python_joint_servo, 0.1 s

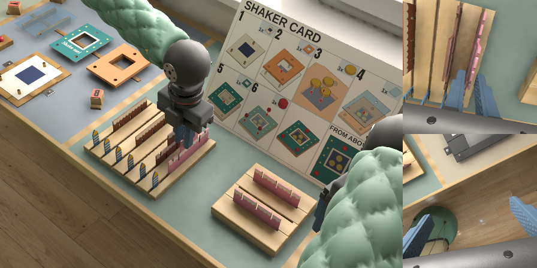R joints -9 117 16 106 117 -88 21, 634 -577 283, 0 0 -100, 0 -100 0, 110. L joints 100 17 -96 103 -82 85 -81, 680 -132 87, 0 0 -100, 24 -97 0, 15. Torso joints 464. Camera 223 -719 903, 45 52 -73, 79 -61 5
right.servo_j([-0.161, 2.036, 0.285, 1.842, 2.034, -1.538, 0.369])
right.gripper.move(0.110)
left.servo_j([1.745, 0.295, -1.677, 1.792, -1.426, 1.479, -1.422])
left.gripper.move(0.015)
torso.move(0.464)

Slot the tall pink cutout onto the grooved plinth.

left.servo_j([1.745, 0.295, -1.678, 1.794, -1.430, 1.478, -1.420])
